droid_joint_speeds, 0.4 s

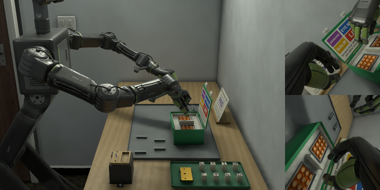R joints 66 15 -66 58 81 -49 -73, 657 -12 128, 51 2 -86, -4 100 0, 33, tips 15 24 124, 24 71 125, 6 72 125, -10 40 66, -21 39 59. L joints 74 55 -93 98 27 -16 55, 600 170 175, 42 -26 -87, -73 47 -50, 6, tips 15 -36 125, 24 -57 125, 6 -57 125, -10 -40 66, -22 -39 59. Torso joints 447. Base. Camera 517 -1499 778, -4 93 -35, 100 3 -2

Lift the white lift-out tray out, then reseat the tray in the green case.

[-0.02, -0.12, 0.00, -0.18, 0.01, 0.05, -0.09, 0.69, 0.000, -0.013, 0.003, 0.000, 0.003, 0.002, 0.002, 0.003, 0.001, 0.000, 0.000, 0.004, -0.001, 0.000, 0.004, 0.00, 0.00, 0.00, 0.00, 0.00, 0.00, 0.00, 0.94, 0.000, 0.000, 0.000, 0.000, 0.000, 0.000, 0.000, 0.000, 0.000, 0.000, 0.000, 0.000, 0.000, 0.000, 0.000, 0.000, 0.000, 0.000, 0.000]
